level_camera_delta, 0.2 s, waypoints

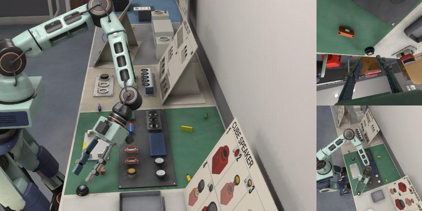R -249 838 1141, -52 65 -56, 73 0 -69, 53. Base. Camera 894, -1 47 88, 100 2 0

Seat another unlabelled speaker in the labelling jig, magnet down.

R505507484500500500500 B500500500
